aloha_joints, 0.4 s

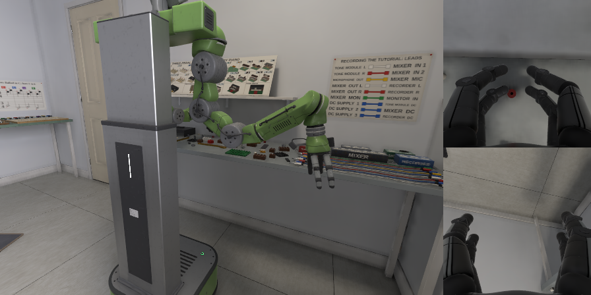R joints 92 -8 53 77 124 143 19, 63 -649 841, -1 -20 -98, 98 21 -5, 126, tips 18 -74 147, 18 74 147, -18 74 147, -18 -74 147. L joints -8 26 26 54 153 78 -105, 769 121 841, 64 -1 -77, -2 -100 0, 27, tips 18 21 146, 18 -22 147, -18 -21 147, -18 22 147. Torso joints 629. Base. Camera -691 -621 1107, 88 41 -24, 43 -90 2
[-0.137, 0.459, 0.445, 0.938, 2.675, 1.363, -1.833, 0.21, 0.018, 0.021, 0.146, 0.018, -0.022, 0.147, -0.018, -0.021, 0.147, -0.018, 0.022, 0.147, 1.613, -0.136, 0.927, 1.341, 2.166, 2.493, 0.335, 1.00, 0.018, -0.074, 0.147, 0.018, 0.074, 0.147, -0.018, 0.074, 0.147, -0.018, -0.074, 0.147, 0.629, 0.000, 0.000, 0.000]

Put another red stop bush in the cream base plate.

[-0.118, 0.487, 0.428, 0.889, 2.682, 1.398, -1.866, 0.21, 0.018, 0.021, 0.146, 0.018, -0.022, 0.147, -0.018, -0.021, 0.146, -0.018, 0.021, 0.147, 1.612, -0.136, 0.927, 1.341, 2.166, 2.493, 0.336, 1.00, 0.018, -0.074, 0.147, 0.018, 0.074, 0.147, -0.018, 0.074, 0.147, -0.018, -0.074, 0.147, 0.629, 0.000, 0.000, 0.000]
